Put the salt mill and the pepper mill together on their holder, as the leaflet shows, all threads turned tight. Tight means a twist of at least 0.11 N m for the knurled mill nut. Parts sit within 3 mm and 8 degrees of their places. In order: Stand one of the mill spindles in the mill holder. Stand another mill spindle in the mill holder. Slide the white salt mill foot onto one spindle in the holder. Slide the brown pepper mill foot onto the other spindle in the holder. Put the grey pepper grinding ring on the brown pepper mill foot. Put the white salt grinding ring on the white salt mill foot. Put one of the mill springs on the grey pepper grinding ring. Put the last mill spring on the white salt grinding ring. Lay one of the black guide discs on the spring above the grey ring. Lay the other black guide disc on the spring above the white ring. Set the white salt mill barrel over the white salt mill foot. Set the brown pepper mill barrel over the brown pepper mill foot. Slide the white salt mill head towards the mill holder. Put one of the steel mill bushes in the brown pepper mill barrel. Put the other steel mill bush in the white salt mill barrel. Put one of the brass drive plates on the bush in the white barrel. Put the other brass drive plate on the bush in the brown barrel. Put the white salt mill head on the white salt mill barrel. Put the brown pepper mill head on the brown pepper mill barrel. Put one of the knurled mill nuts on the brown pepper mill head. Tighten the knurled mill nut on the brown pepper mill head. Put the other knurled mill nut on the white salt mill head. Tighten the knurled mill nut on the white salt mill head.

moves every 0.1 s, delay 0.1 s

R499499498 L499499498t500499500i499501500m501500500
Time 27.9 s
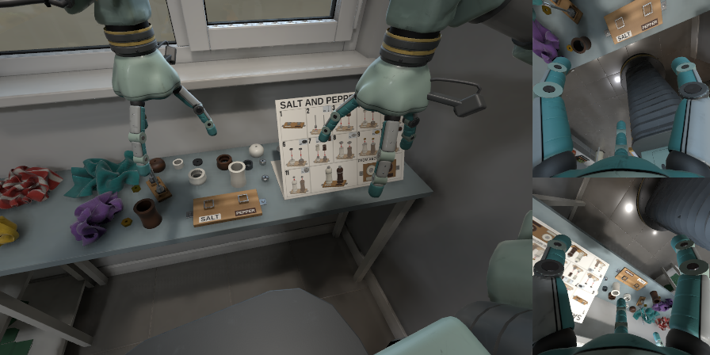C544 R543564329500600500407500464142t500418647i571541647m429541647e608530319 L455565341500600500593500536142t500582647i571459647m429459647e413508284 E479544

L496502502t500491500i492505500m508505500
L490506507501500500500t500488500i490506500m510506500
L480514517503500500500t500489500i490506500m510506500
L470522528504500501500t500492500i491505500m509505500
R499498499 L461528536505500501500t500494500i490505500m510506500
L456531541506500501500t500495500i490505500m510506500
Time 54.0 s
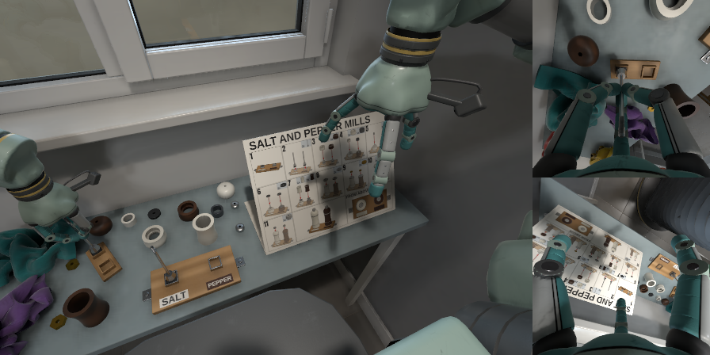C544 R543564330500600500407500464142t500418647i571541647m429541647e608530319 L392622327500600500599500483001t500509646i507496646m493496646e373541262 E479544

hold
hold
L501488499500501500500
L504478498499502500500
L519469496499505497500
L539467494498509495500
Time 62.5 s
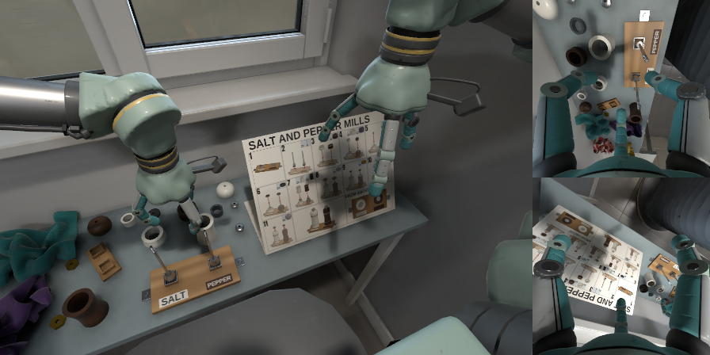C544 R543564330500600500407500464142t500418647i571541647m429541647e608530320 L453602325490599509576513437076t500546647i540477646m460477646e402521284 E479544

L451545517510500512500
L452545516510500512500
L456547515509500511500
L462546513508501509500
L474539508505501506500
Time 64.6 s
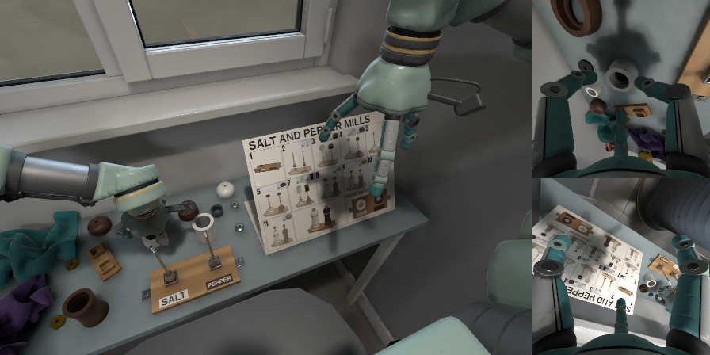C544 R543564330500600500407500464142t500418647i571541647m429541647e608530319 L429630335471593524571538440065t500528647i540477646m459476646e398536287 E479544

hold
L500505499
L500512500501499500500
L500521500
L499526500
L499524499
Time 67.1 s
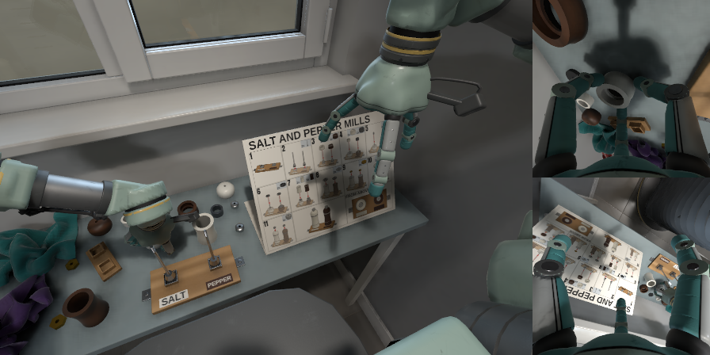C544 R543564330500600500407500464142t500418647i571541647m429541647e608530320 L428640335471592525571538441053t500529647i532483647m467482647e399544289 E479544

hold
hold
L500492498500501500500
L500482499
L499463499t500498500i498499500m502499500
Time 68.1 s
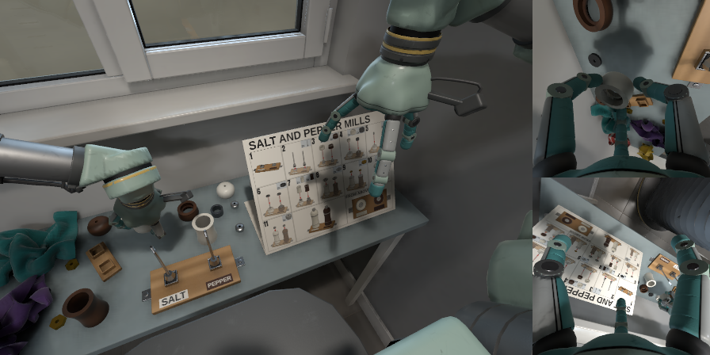C544 R543564329500600500407500464142t500418647i571541647m429541647e608530319 L430615333471592525571538441054t500528647i533480646m467481647e398525283 E479544

L523446465
L529455456
L532461450
L533467449
L531485452
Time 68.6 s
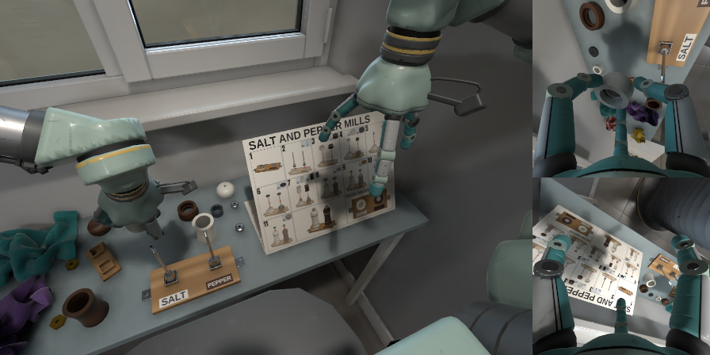C544 R543564330500600500407500464142t500418647i571541647m429541647e608530320 L441597317471592525571539441054t500528647i533481646m467481647e401510277 E479544

L526507459
L517533472499500500500
L509552485
L503562493
L500561497
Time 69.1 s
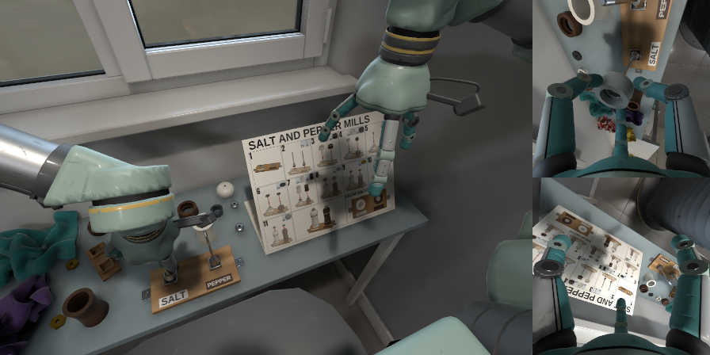C544 R543564330500600500407500464142t500418647i571541647m429541647e607530320 L448609307470592525571539440054t500528647i533481646m467481647e407516285 E479544

L500550497
L500535498
L500519498
hold
hold
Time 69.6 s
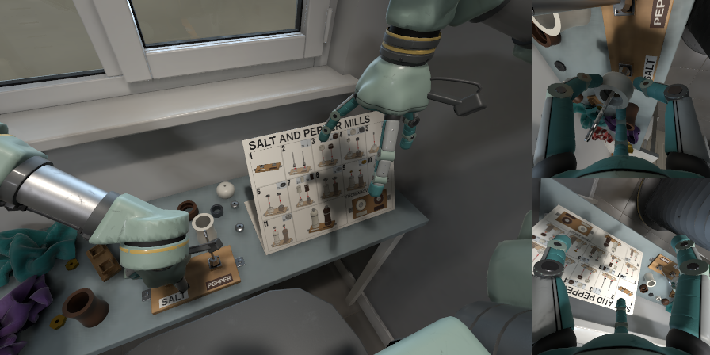C544 R543564330500600500407500464142t500418647i571541647m429541647e608530320 L448623306471592525570538440054t500528647i533481646m467481647e409527291 E479544

L499500499
hold
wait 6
L500508499
L500518499499500500500
L500526499
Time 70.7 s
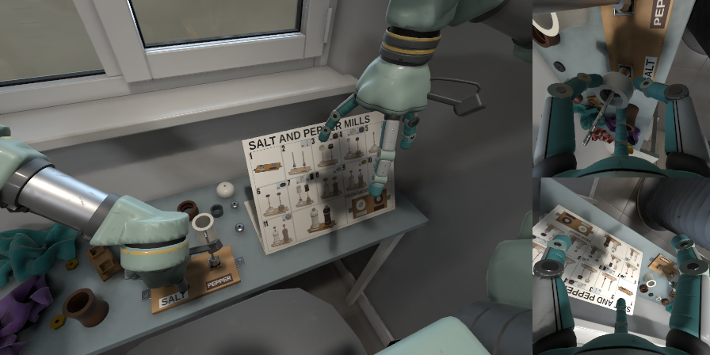C544 R543564330500600500407500464142t500418647i571541647m429541647e608530320 L448625307471592525571538440054t500528647i533481646m467481647e409530292 E479544

L501527500499500500500
L500521499
L500514499
L500508498
L500506498
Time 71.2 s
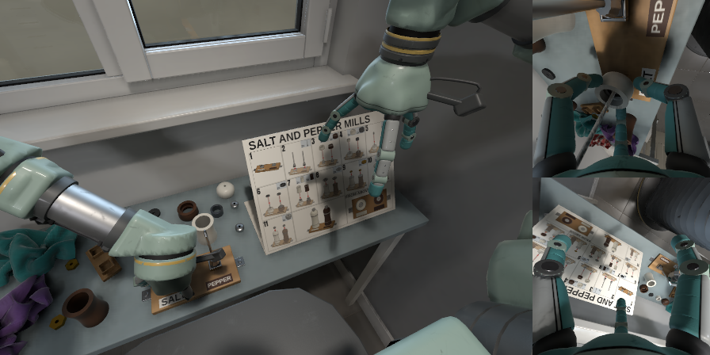C544 R543564330500600500407500464142t500418647i571541647m429541647e608530319 L448634307471593523571538440054t500528647i533481646m467481647e411536294 E479544

L500505499
L499505499
L499505499
L500504499
L500503499
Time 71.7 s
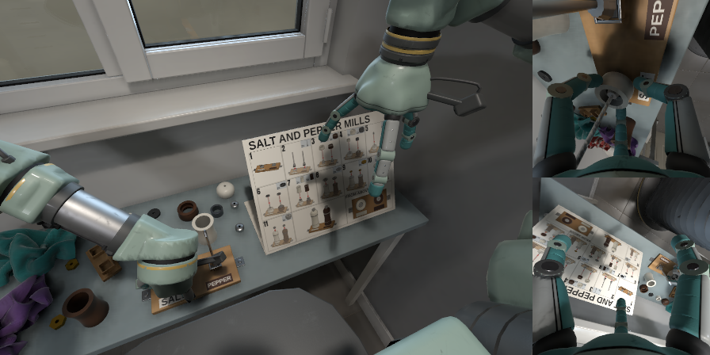C544 R543564330500600500407500464142t500418647i571541647m429541647e608530320 L448637307471593523571538440054t500528647i533481646m467481647e411539295 E479544

hold
hold
Li498502501m502501500
L499499499i499501500m501500500
L499498499t500501500i500499500m499500500
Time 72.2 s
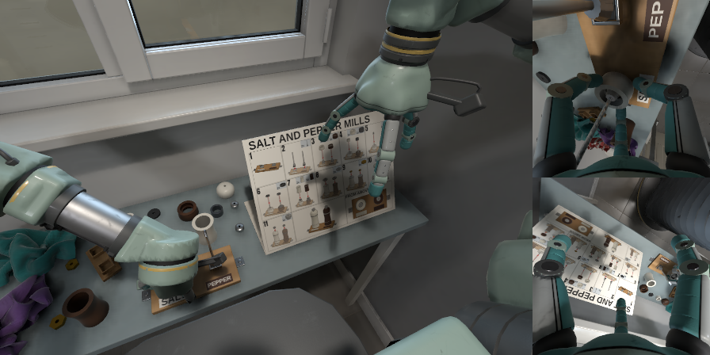C544 R543564330500600500407500464142t500418647i571541647m429541647e608530320 L448637307471593523571537440054t500528647i533481647m467481647e411539295 E479544

L499497499t500503500i501498499m499499500
L500490499t500504500i502498500m497498500
L500481499t500505500i504498500m497497500
L500464499t500516500i510495500m490494500
L500448498i507496500m493496500
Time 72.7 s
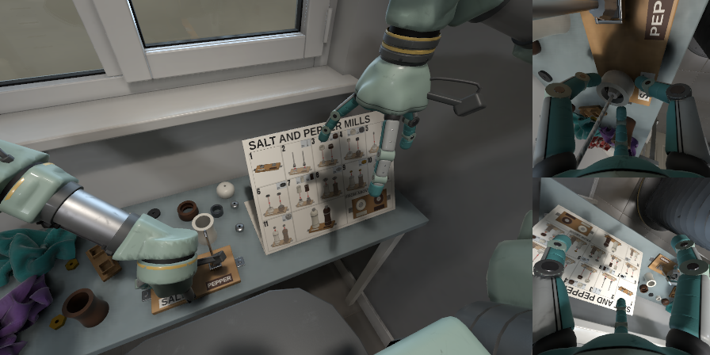C544 R543564330500600500407500464142t500418647i571541647m429541647e608530319 L449634307471593523570538440062t500533647i536479647m464479647e410535294 E479544

L499436498i503498500m497498500
L499431500i499501500m501501500
L499437509500498500500e492457477
L499448521500495500500
L499470539500492500500
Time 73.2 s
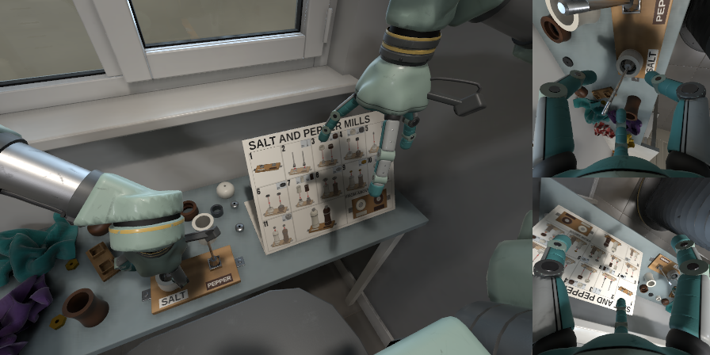C544 R543564330500600500407500464142t500418647i571541647m429541647e608530320 L448610309470593524571538441077t500546647i540477647m459477647e407516285 E479544

L499491554500490500500
L498507563500490500500
L498513567500490500500
L498515568501490500500
L498516567501490500500
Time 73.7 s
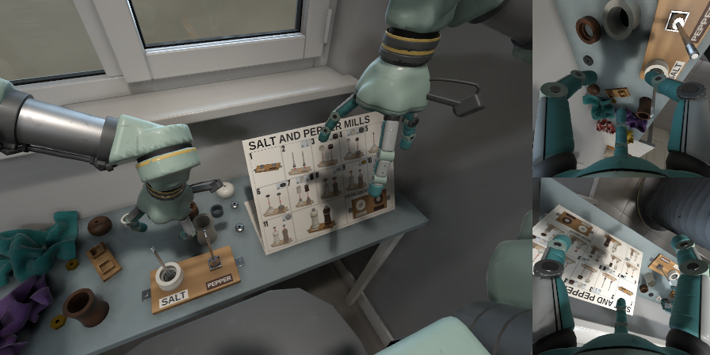C544 R543564330500600500407500464142t500418647i571541647m429541647e608530319 L448608331468593518578537450077t500546647i540477647m460477647e414521291 E479544

L498522565502489500500
L498529560502489500500
L498540547502489500500
L498547532502490501500
L499543517502493501500
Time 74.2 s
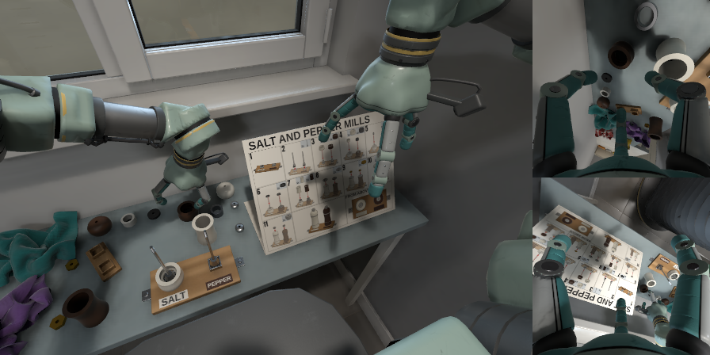C544 R543564329500600500407500464142t500418647i571541647m429541647e607530319 L447621356465593513586538465077t500546647i540477647m460477647e425536300 E479544

L499533506501496501500
L499519501501498500500
hold
hold
hold
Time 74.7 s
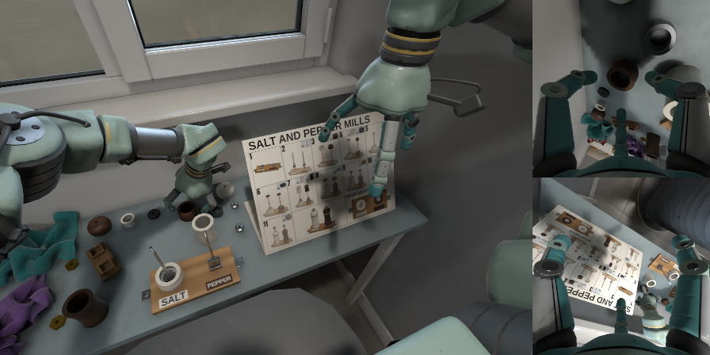C544 R543564329500600500407500464142t500418647i571541647m429541647e608530319 L447630358464592513587538468077t500546647i540477647m460477647e428544302 E479544

hold
hold
Lt500482500
hold
Lt500485500
hold
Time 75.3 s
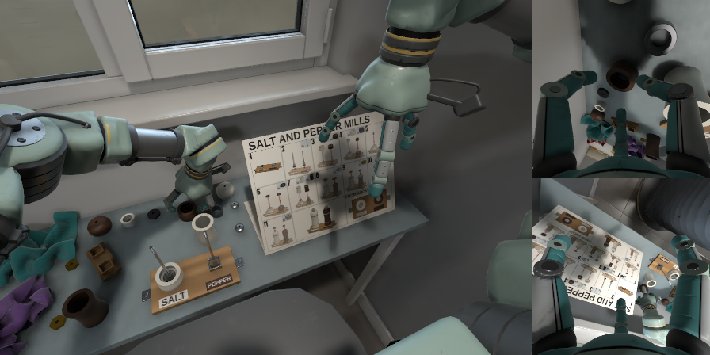C544 R543564329500600500407500464142t500418647i571541647m429541647e607530319 L447631358464592513587538468066t500530647i540477647m460477647e428544302 E479544

hold
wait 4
L500505499
L500512499
L500521499
L499525499
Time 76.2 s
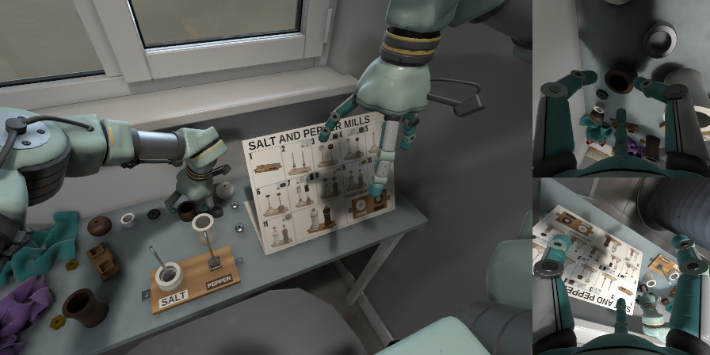C544 R543564329500600500407500464142t500418647i571541647m429541647e608530319 L447634358464592513587538468065t500528647i540477647m460477647e429546302 E479544

L499523498
L499517498
L500509498
L500504499
hold
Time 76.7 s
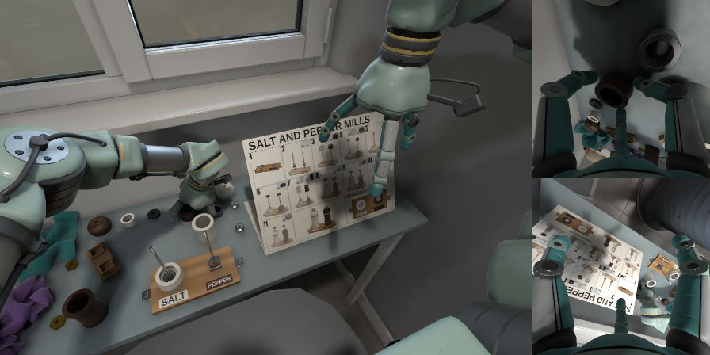C544 R543564329500600500407500464142t500418647i571541647m429541647e608530319 L447641358464592513587538468065t500528647i540477647m460477647e429551302 E479544

hold
Lt500502500
hold
Li491505500m509505499
Lt500503501
hold
Lt500504502m504502500
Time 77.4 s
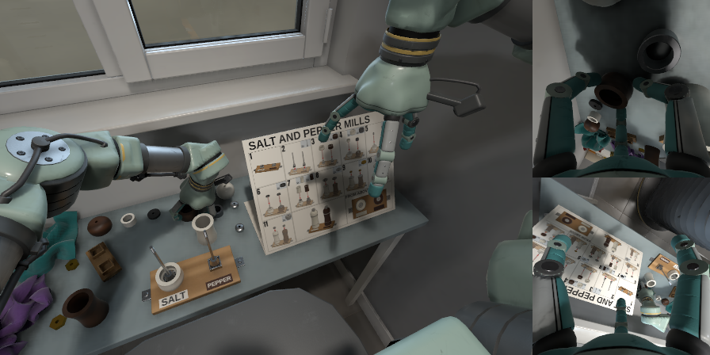C544 R543564329500600500407500464142t500418647i571541647m429541647e607530320 L447641358464592513587538468054t500528646i533481647m467481646e429551303 E479544

Li495502499m505502500
Lt500505502i493503499m507503500
Lt500505502i491503499m509503500
Li490503499m510503499
Li488502498m511503498
Li487502497m512502497
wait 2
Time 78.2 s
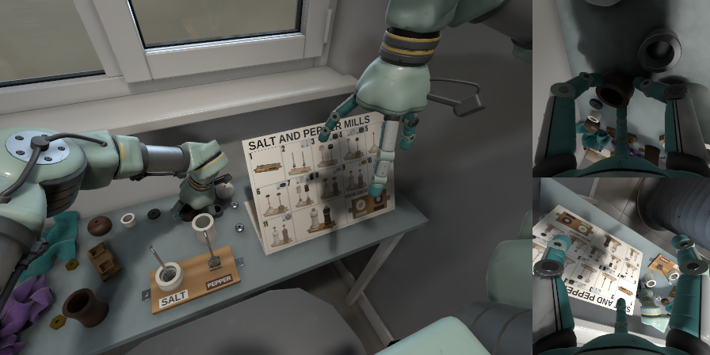C544 R543564330500600500407500464142t500418647i571541647m429541647e607530320 L447641358464592513587538468052t500528647i532483647m468483647e429551303 E479544

L499491498
L499480498500501499500
L500460496501503499500t500499499i498499499m501499499
L503443492501505500500i497498499m502498498
L508434483500506500500i496497498m503498497
L514433473500507500500i494498498m506499497e490450488
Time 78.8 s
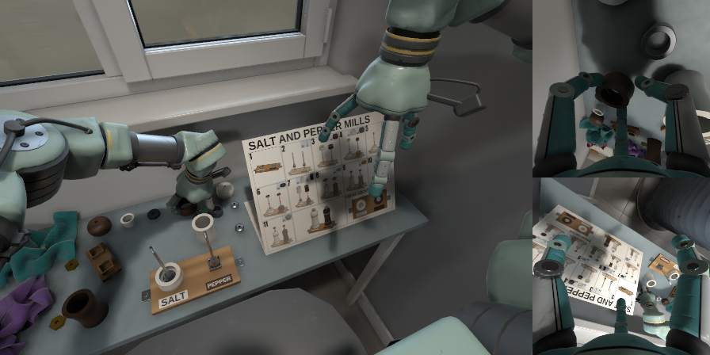C544 R543564329500600500407500464142t500418647i571541647m429541647e608530319 L447628357465592515586538465054t500529647i533482647m467481647e426539300 E479544

L521441462500507500500i492499498m508500498
L527449453500507500500i491502498m510502499
L531456446499507500500
L532459444499506500500
L533461442499506500500
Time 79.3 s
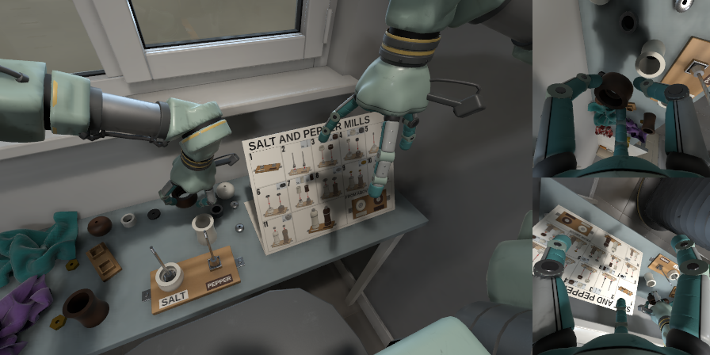C544 R543564329500600500407500464142t500418647i571541647m429541647e608530319 L457607341467592518582538457054t500529647i533480646m468481646e424520294 E479544

L533464442500506500500
L533476442500508500500
L530492446500508500500
L521521461499506500500
L511546478499504500500
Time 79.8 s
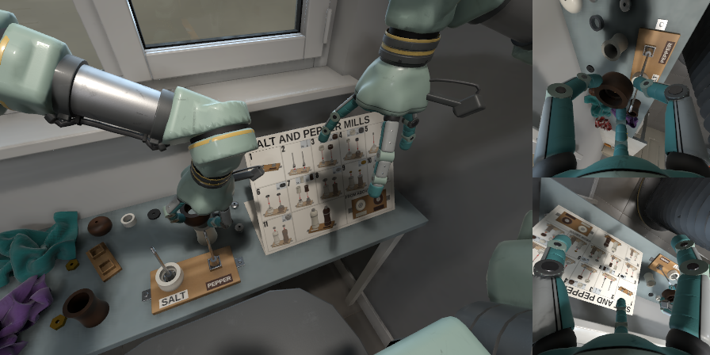C544 R543564330500600500407500464142t500418647i571541647m429541647e607530320 L471597320468592522577538449054t500528647i533480646m468481646e429512292 E479544

L504563491
L501565497
L500554498
L500539498
L500522498
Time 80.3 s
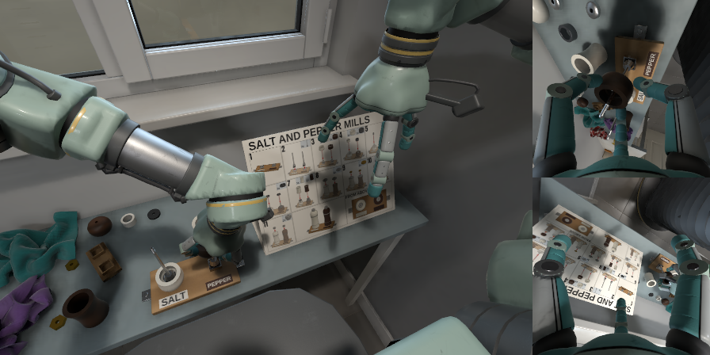C544 R543564330500600500407500464142t500418647i571541647m429541647e607530319 L473620316469593522576538447054t500528647i533480646m468481646e433527299 E479544

hold
hold
hold
hold
hold
hold
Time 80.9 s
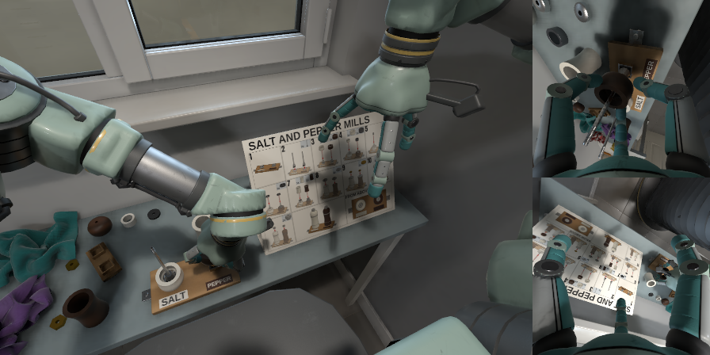C544 R543564330500600500407500464142t500418647i571541647m429541647e607530320 L473624316469593522576538447054t500528647i533480646m468481646e433530300 E479544

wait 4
L500508499
L500517499e502520505
L500526499e504524506
L500527499e504526506
L500522499500500500500
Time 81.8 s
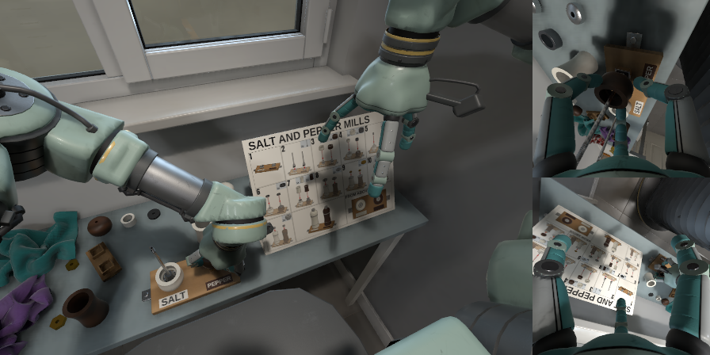C544 R543564330500600500407500464142t500418647i571541647m429541647e607530320 L473631316469593522576538447054t500528647i533480646m468481646e434535301 E479544

L500514499
L500508499
L499506498
L499505498
L499505499
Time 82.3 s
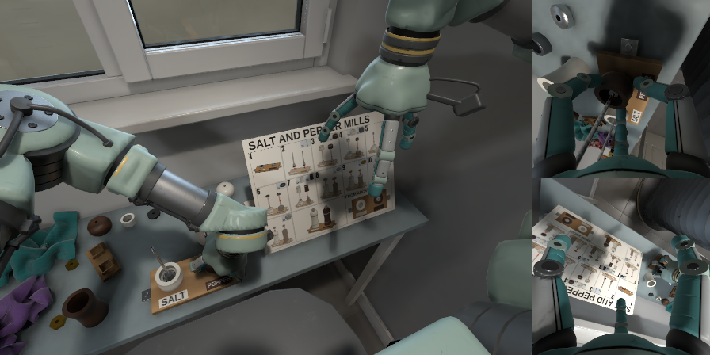C544 R543564329500600500407500464142t500418647i571541647m429541647e607530320 L473636316469593521576538447054t500528647i533480646m468481646e434539302 E479544

L499504499
L500504499
hold
L500501498
Li498502501m501501501
